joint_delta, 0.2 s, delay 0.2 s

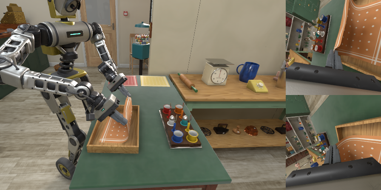R joints 67 53 -84 86 68 -29 -78, 609 -242 130, 65 34 -68, -60 -31 -74, 1. L joints 27 0 -54 100 -18 -83 -19, 496 -29 129, 78 -3 -63, -60 -31 -74, 2. Torso joints 427. Base. Camera 911 -690 543, -39 80 -46, 89 46 4

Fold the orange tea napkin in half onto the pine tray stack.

R480547506572429477586501 L486511484530515493500499 B500500500
